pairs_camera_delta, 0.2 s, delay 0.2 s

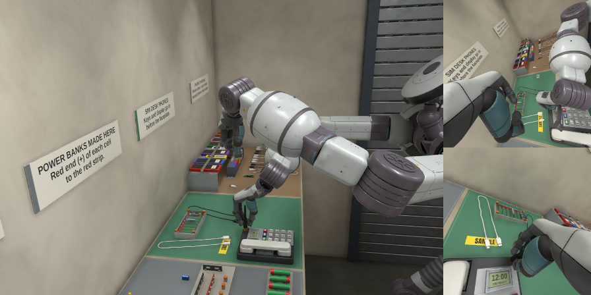R 95 288 1376, 5 94 32, -75 -18 64, 5, tips 17 44 152, 34 72 154, 9 67 154. L 38 27 1168, 4 95 31, 31 28 -91, 10, tips 24 -37 133, 26 -80 136, 9 -55 93. Base. Camera 773, -4 -95 -31

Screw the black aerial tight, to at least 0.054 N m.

R: position x=+0 y=+0 z=+1 rotation rx=+0.0 ry=+0.1 rz=-0.1 grip=+20 thumb thumb_x=+3 thumb_y=-9 thumb_z=+0 index index_x=-1 index_y=+10 index_z=+0 middle middle_x=+0 middle_y=+13 middle_z=+1 | L: thumb thumb_x=+0 thumb_y=+0 thumb_z=+0 index index_x=+0 index_y=+0 index_z=+0 middle middle_x=+0 middle_y=+0 middle_z=+0 | base forward=+0 left=+0 turn_left=+0.0
